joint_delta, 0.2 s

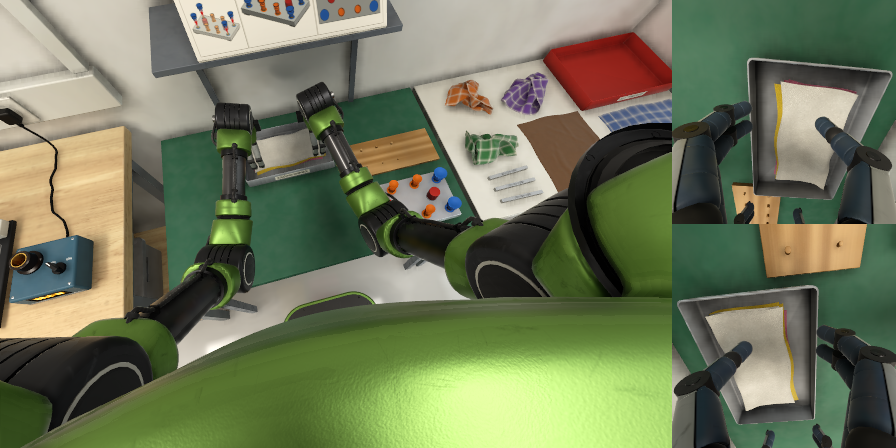R joints -14 23 84 -9 -68 -166, 660 -97 902, -1 0 -100, -100 0 1, 71, tips 0 -45 145, 12 44 147, -12 44 147. L joints -14 23 83 -10 -68 -165, 659 97 901, -1 0 -100, 100 1 -1, 70, tips 0 44 146, 12 -43 147, -12 -43 147. Torso joints 651. Base. Head -15 69. Camera 89 -14 1630, 35 -9 -93, -26 -97 0

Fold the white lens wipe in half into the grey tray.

R494470568499459499514t500491500i500509500m500509500 L493470568498458500514t500509500i500491500m500490500 B500500500
